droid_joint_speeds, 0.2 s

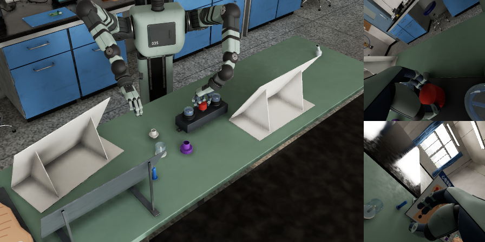R joints 140 29 20 102 10 14 -33, 635 -218 187, 35 6 -94, 92 16 35, 27, tips 12 20 104, 20 59 106, 5 59 105, -8 34 55. L joints 123 15 20 82 -15 -53 -95, 515 101 87, 1 2 -100, 29 96 2, 33, tips 11 -16 105, 21 -62 106, 5 -62 105, -8 -36 47. Torso joints 670. Base. Camera 1836 -351 1097, -75 20 -62, 26 97 0

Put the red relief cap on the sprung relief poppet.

[0.00, 0.00, 0.00, 0.00, 0.00, 0.00, 0.00, 0.66, 0.000, 0.000, 0.000, 0.000, 0.000, 0.000, 0.000, 0.000, 0.000, 0.000, 0.000, 0.000, -0.42, -0.51, -0.15, -1.00, -0.60, -1.40, -1.02, 0.78, 0.006, 0.000, -0.001, 0.000, 0.000, 0.000, 0.000, 0.000, 0.000, 0.000, 0.000, 0.000, 0.000, 0.000, 0.000, 0.00]
